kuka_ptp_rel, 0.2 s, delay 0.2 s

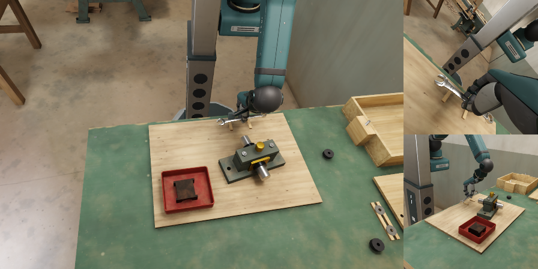R joints 93 50 89 77 170, 27 -437 60, 10 -2 -99, -8 100 -2, 8, tips 15 35 124, 22 58 126, 5 59 125. Torso joints 694. Base. Camera -180 -971 725, 8 57 -82, 100 -4 7

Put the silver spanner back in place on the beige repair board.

PTP_REL {A1 0.01, A2 0.06, A3 -0.09, A4 0.06, A5 -0.01}
GRIP(0.0)
